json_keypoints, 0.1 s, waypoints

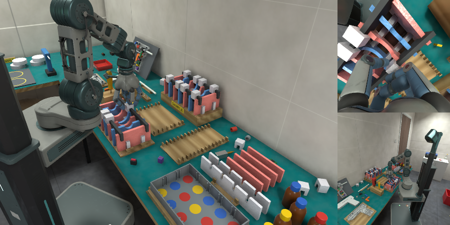R 312 -182 117, -1 1 -100, 86 -52 -1, 42, tips 0 -30 157, -14 0 132, 0 30 157, 23 0 97. Base. Camera -512 -785 699, 77 37 -53, 44 -90 1
{"arm": {"points": [312.3, -183.8, 237.3, 285.2, -166.5, 117.7, 337.9, -198.4, 117.0], "thumb": [0.0, -30.5, 156.9], "index": [-13.7, 0.0, 131.6], "middle": [0.0, 30.1, 157.3], "ring": [22.8, 0.0, 97.4]}, "base": [0.0, 0.0, 0.000]}

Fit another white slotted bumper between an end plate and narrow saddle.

{"arm": {"points": [312.3, -183.8, 252.3, 285.5, -166.6, 132.7, 337.7, -198.2, 132.0], "thumb": [0.0, -30.6, 156.9], "index": [-16.0, 0.0, 129.7], "middle": [0.0, 30.2, 157.2], "ring": [23.5, 0.0, 98.2]}, "base": [0.1, 0.0, -0.001]}
